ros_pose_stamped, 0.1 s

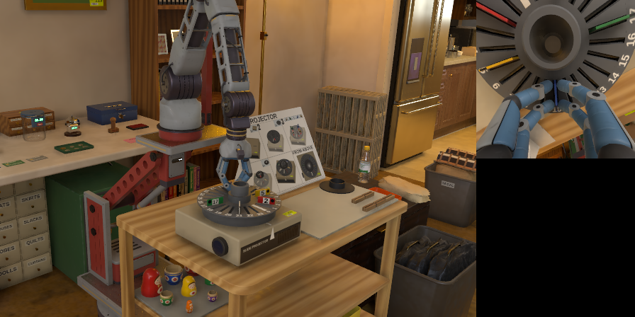R 622 -139 980, -2 -2 -100, -54 -84 3, 6, tips 18 -11 146, 18 10 146, -18 11 146, -18 -10 146. Base. Camera 1654 -1188 1542, -66 68 -31, 71 70 3
pose: {position: {x: 0.6219, y: -0.1388, z: 0.9798}, orientation: {x: 0.959, y: -0.282, z: -0.009, w: 0.011}}
gripper: {position: 0.0055}
thumb: {thumb_x: 0.0184, thumb_y: -0.0114, thumb_z: 0.1458}
index: {index_x: 0.0184, index_y: 0.0101, index_z: 0.1464}
middle: {middle_x: -0.0184, middle_y: 0.0112, middle_z: 0.1463}
ring: {ring_x: -0.0184, ring_y: -0.0099, ring_z: 0.1462}
base: {forward: 0.0000, left: 0.0000, turn_left: 0.000}

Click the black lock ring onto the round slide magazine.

pose: {position: {x: 0.6219, y: -0.1383, z: 0.9920}, orientation: {x: 0.959, y: -0.282, z: -0.009, w: 0.011}}
gripper: {position: 0.0262}
thumb: {thumb_x: 0.0184, thumb_y: -0.0232, thumb_z: 0.1459}
index: {index_x: 0.0184, index_y: 0.0219, index_z: 0.1465}
middle: {middle_x: -0.0184, middle_y: 0.0220, middle_z: 0.1464}
ring: {ring_x: -0.0184, ring_y: -0.0227, ring_z: 0.1464}
base: {forward: 0.0000, left: -0.0001, turn_left: 0.000}
